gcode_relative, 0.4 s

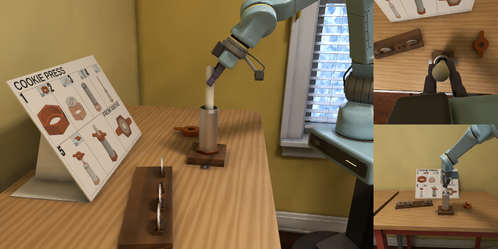R 656 118 1085, 55 -15 -82, -25 -97 1, 21. Base. Camera 918 922 1256, -23 -92 -33, -97 24 0

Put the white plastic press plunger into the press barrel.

G91 G1 X-0.4 Y-0.3 Z-34.0 A0.1 B-0.3 C0.0 S0.0
